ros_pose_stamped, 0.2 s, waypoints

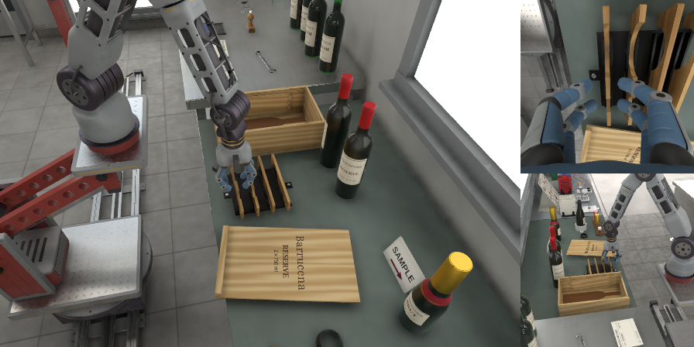R 614 -231 74, 1 1 -100, 100 1 1, 35, tips 18 -28 147, 18 23 147, -18 23 147, -18 -23 147. Base. Camera 537 -917 835, 14 67 -73, 98 -20 1
pose: {position: {x: 0.6136, y: -0.2314, z: 0.0744}, orientation: {x: 0.704, y: 0.710, z: 0.005, w: 0.001}}
gripper: {position: 0.0350}
thumb: {thumb_x: 0.0184, thumb_y: -0.0276, thumb_z: 0.1470}
index: {index_x: 0.0184, index_y: 0.0234, index_z: 0.1471}
middle: {middle_x: -0.0184, middle_y: 0.0234, middle_z: 0.1471}
ring: {ring_x: -0.0184, ring_y: -0.0234, ring_z: 0.1471}
base: {forward: 0.0000, left: 0.0000, turn_left: 0.000}

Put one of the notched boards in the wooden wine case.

pose: {position: {x: 0.6138, y: -0.2320, z: 0.0730}, orientation: {x: 0.703, y: 0.711, z: 0.006, w: 0.003}}
gripper: {position: 0.0173}
thumb: {thumb_x: 0.0184, thumb_y: -0.0221, thumb_z: 0.1455}
index: {index_x: 0.0184, index_y: 0.0161, index_z: 0.1441}
middle: {middle_x: -0.0184, middle_y: 0.0161, middle_z: 0.1441}
ring: {ring_x: -0.0184, ring_y: -0.0161, ring_z: 0.1441}
base: {forward: 0.0000, left: 0.0001, turn_left: 0.000}
